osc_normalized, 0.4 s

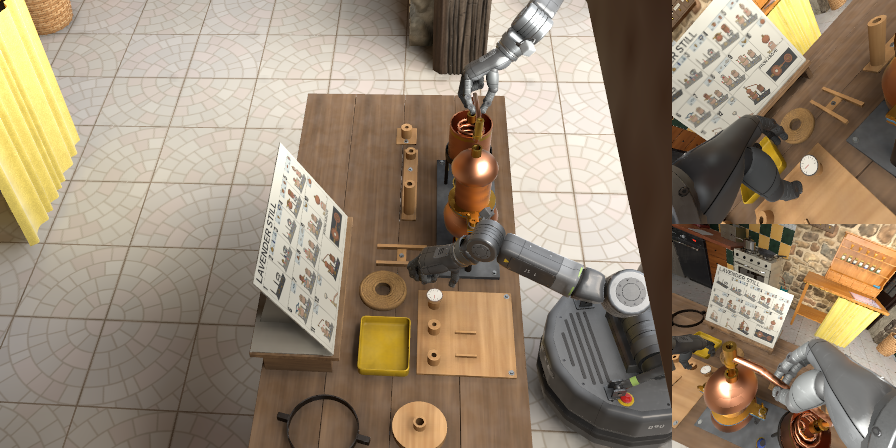R 527 -126 397, 9 33 -94, 98 -17 4, 7, tips 15 33 124, 24 55 125, 6 55 125, -10 43 56, -22 42 51. L 661 152 125, 2 -1 -100, -91 42 -2, 66, tips 15 -6 124, 24 -87 125, 6 -87 125, -10 -40 66, -21 -39 59. Base. Camera 910 1281 1636, -2 -66 -75, -99 9 -5

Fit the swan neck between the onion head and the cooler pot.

[0.001, 0.000, -0.021, 0.000, 0.000, 0.000, 1.00, 0.000, 0.000, 0.000, 0.000, 0.000, 0.000, 0.000, 0.000, 0.000, 0.000, 0.000, 0.000, 0.000, 0.000, 0.000, 0.002, -0.002, -0.001, 0.000, 0.000, 0.000, -0.36, 0.000, 0.000, 0.000, 0.000, 0.000, 0.000, 0.000, 0.000, 0.000, 0.000, 0.000, 0.000, 0.000, 0.000, 0.000, 0.000, 0.000, 0.000]
